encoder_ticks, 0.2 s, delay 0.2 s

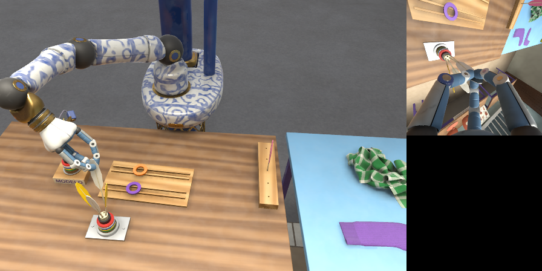R joints 55 74 93 55 -41 92 -59, 618 -121 249, 11 61 -78, 38 70 60, 0, tips 0 -7 145, 6 3 145, -7 4 146. Torso joints 571. Base. Camera 1155 207 885, -72 -5 -69, -7 100 1
2678,2892,3107,2674,1580,3094,1374,0,0,-7,145,6,3,145,-7,4,146,571,0,0,2048

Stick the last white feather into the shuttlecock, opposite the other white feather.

2657,2893,3096,2630,1574,3109,1352,0,0,1,141,-6,-3,137,5,-4,138,571,0,0,2048
